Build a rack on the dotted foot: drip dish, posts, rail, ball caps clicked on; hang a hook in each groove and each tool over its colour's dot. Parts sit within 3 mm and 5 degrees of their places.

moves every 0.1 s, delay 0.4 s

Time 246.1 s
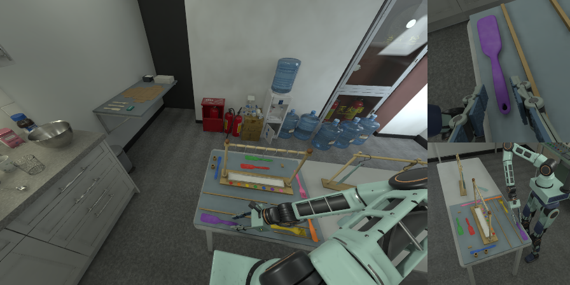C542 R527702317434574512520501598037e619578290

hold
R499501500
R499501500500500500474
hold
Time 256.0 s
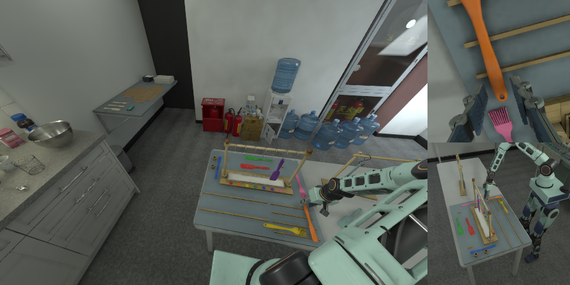C542 R631703342503598520401499516037e614558287

R500500500500500500474
hold
hold
hold
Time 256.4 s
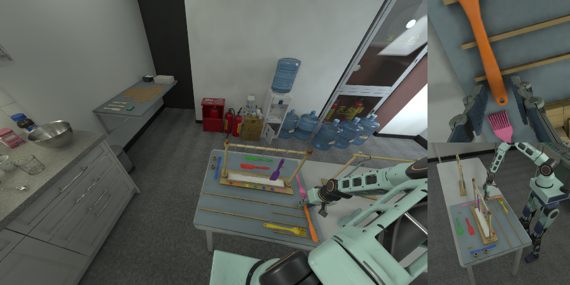C542 R632705342503598520401499516037e614560288

hold
hold
hold
hold
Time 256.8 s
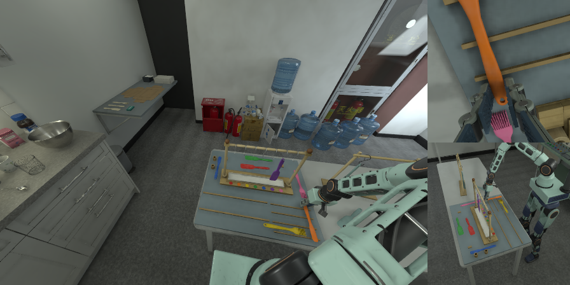C542 R632705342503598520401499516019e614560288

R500488500
R498477501
R487473504502500499500
R474476507505500499500
R461479511507500499500
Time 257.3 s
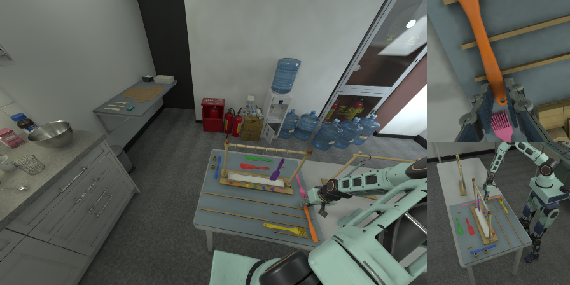C542 R631704342503598520401499516019e614560288

R452480513508500499500
R447481514509500499500
R447481515509500499500
R448481515509500499500
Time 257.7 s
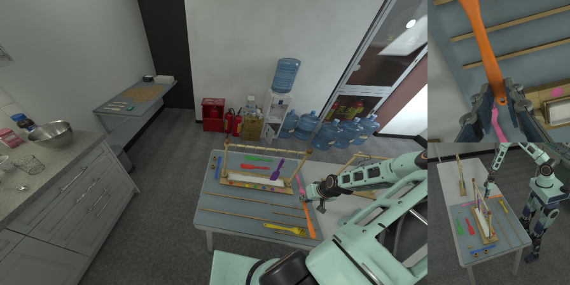C542 R624693344504597526401500517019e609550287

R446481515509500499500
R446481515509500498500
R448481515509500498500
R447481514509500499500
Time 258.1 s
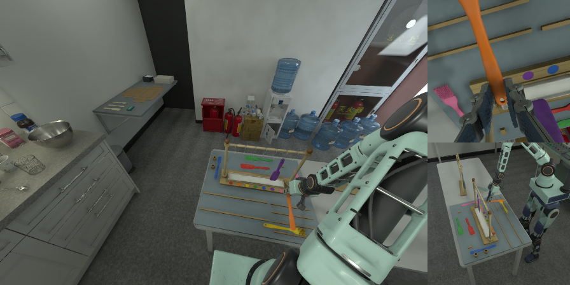C542 R601685350507592539401500517019e591538298

R447481514509500499500
R447481514509500499500
R446481513508500499500
R446482511507500499500
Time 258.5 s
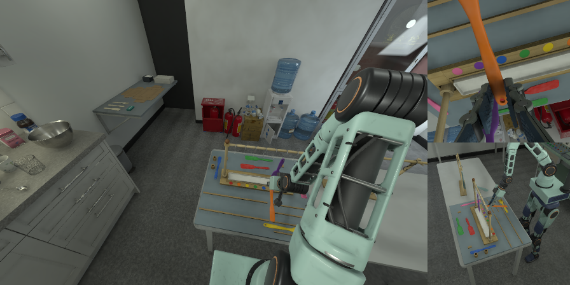C542 R578676357510585551402500518019e570530306

R445483508507500499500
R444484505506500499500
R444484502505500499500
R443485500504500499500
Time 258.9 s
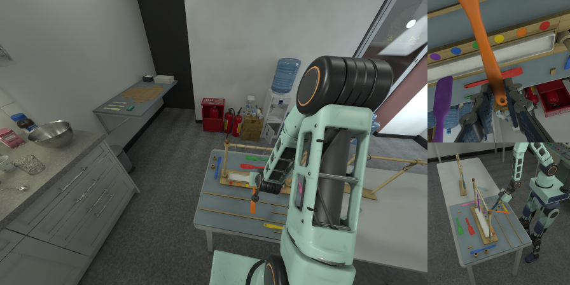C542 R554667362511578562402500518019e551526309

R444486500504500500500
R443486499503500500500
R444486499503500500500
R443485499504500500500
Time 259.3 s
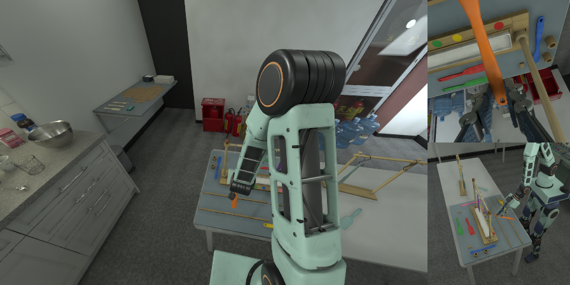C542 R530660364513572568402500518019e532524306

R444486499504499500500
R444486499503499499500
R444486499503500499500
R446487498503500500500
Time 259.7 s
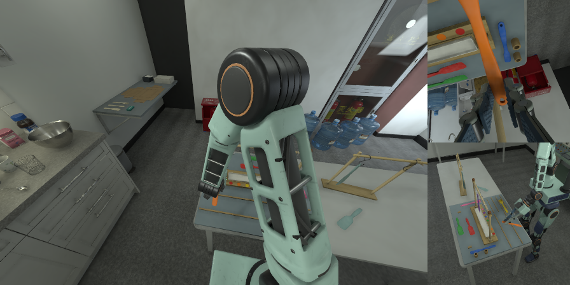C542 R505654363513568572402500518019e517522300

R450487499504500500500
R462490500
R474494500
R487496500501499501500
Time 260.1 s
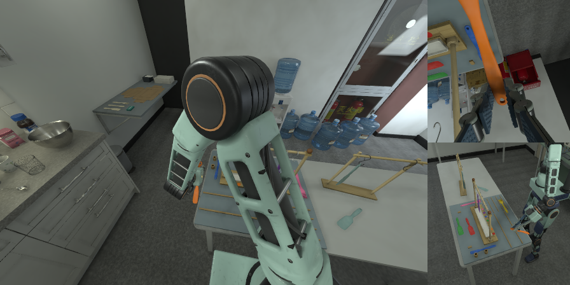C542 R480648363514565575402501518019e506523295

hold
hold
hold
hold
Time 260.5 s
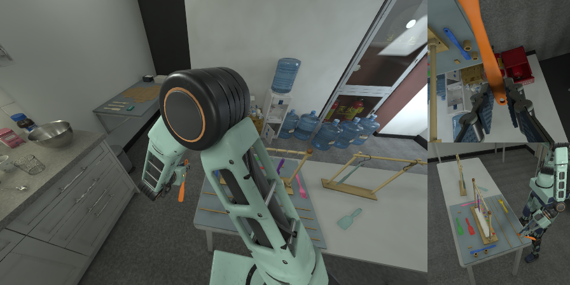C542 R465644362514562577402500518019e499526293

hold
B501499500
R500500500500501499500 B501496500
B502492500
R500500500500500500500 B503488500
B505484500
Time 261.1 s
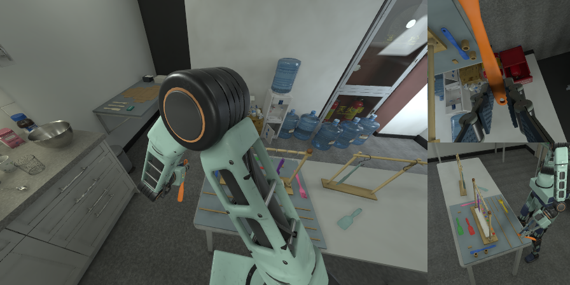C542 R465644362513562577401500517019e499526293

B506480500
B506477500
B507474500
B508471500
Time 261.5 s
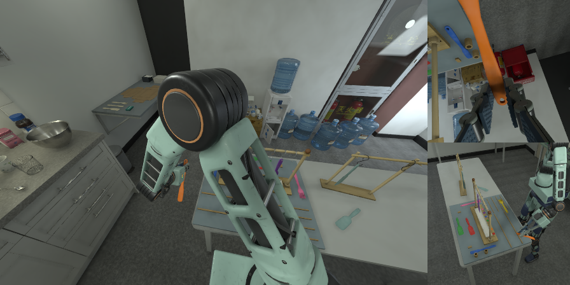C542 R465644362514562577402500518019e498526294

B509469500
B509467500
B509465500
B510464500
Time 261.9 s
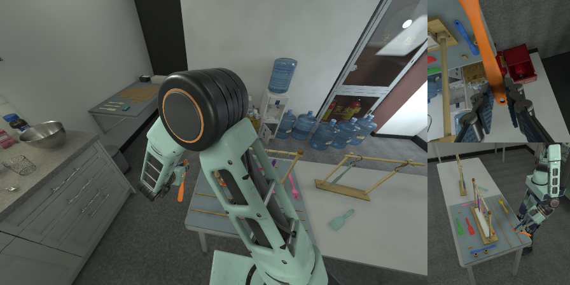C542 R465644362514562577402500518019e499526294

B510463499
R500500500 B510462499
B510462500
B510463500
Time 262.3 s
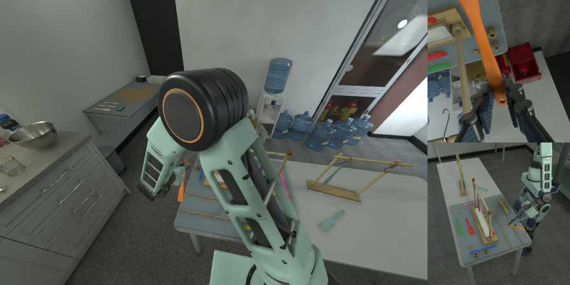C542 R465644362514562577402500518019e498526294

B510464500
B510466500
B509468500
B508470500
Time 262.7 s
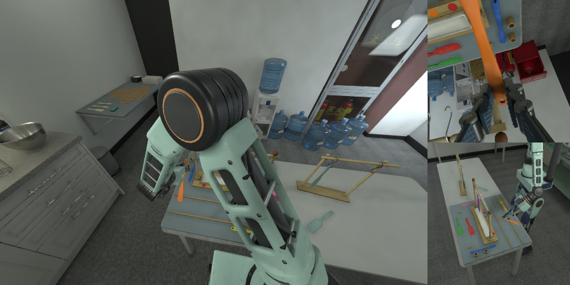C542 R465644362514562577402500518019e498526294

B507472500
B507475500
B506479500
B505482500
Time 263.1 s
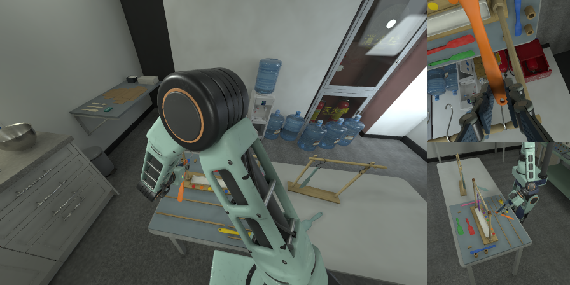C542 R465644362514562577402500518019e498526293

B504486500
B503490500
B501494500
hold
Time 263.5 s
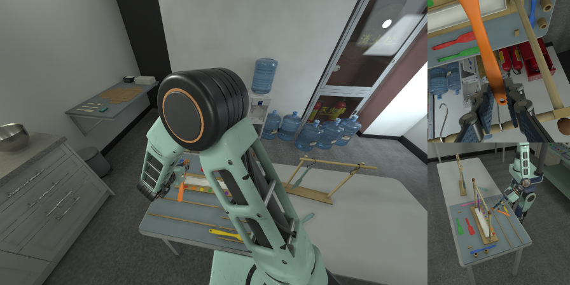C542 R464644362514562577402500518019e498526293

hold
hold
hold
hold
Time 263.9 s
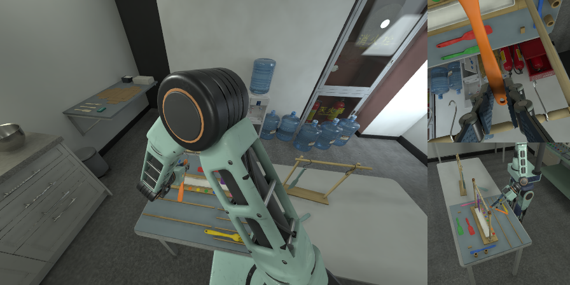C542 R465644362514562577402500518019e498526293

R500502507
R499505513
R499506514
R500504512500499500500
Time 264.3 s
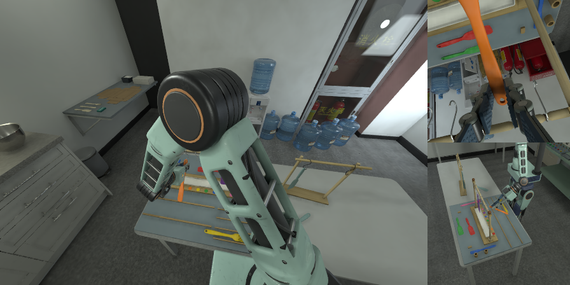C542 R465644362514562577402500518019e498526293

R501504509
R500505506
R500506504502500500500
R500507503504500499500
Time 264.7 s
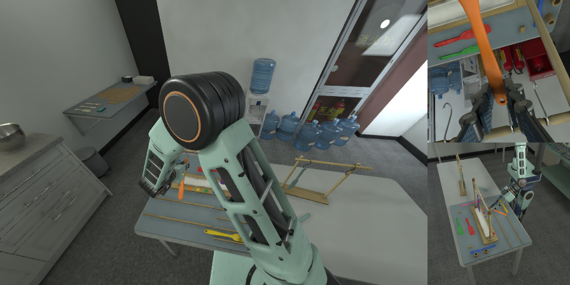C542 R464646366514562577402500518019e498528296

R501508503509500498500
R501507504514500498500
R500507503518500497500
R500507503520500496500
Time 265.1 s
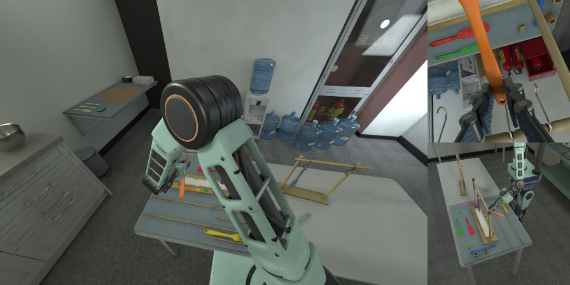C542 R464648370514560578402500517019e496531298

R500507504520500497500
R501505504520500497500
R501505505520500496500
R500505505520500496500
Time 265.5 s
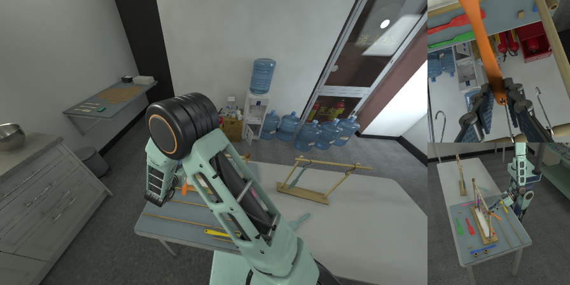C542 R465651371516545588402500518019e487539300

R501505505519500497500
R501504504519499497500
R501503503516499497500
R500503502512500498511
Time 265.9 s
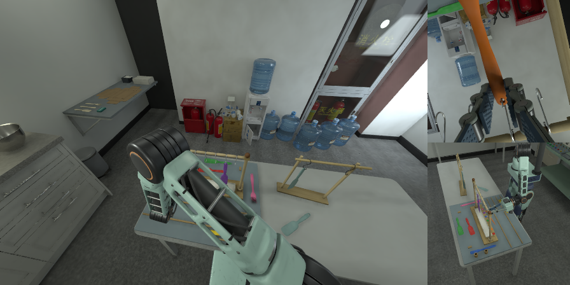C542 R465654373517515597402500518019e473558301

R501502501506500499500
hold
hold
hold
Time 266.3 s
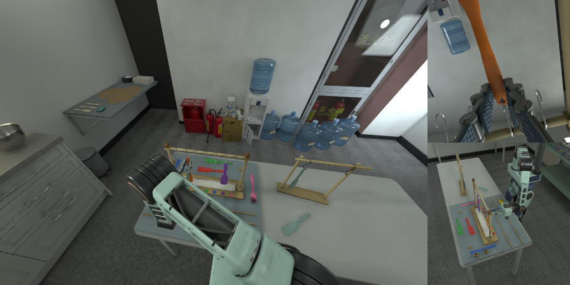C542 R465655375517486598401500517019e465578300

hold
hold
hold
hold
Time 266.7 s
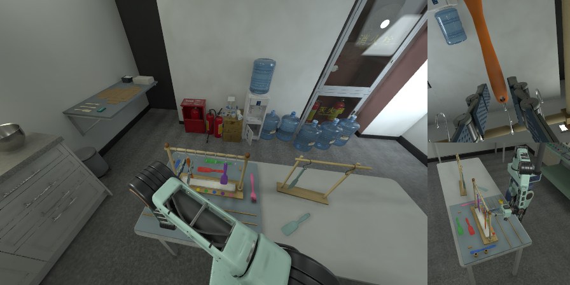C542 R465656376517481597401500517030e464583300

R498502489
R496502477e490499483
R495493474498499504500e490485478
R496478478495499508507e499462483
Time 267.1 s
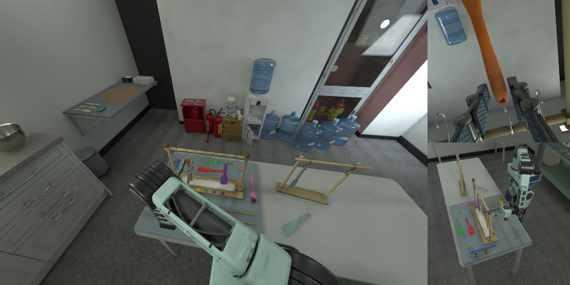C542 R465656376517481597401500517030e464583300

R499461488491498513500
R500449497488497517500
R502444501487497518500
R504444504486497519500
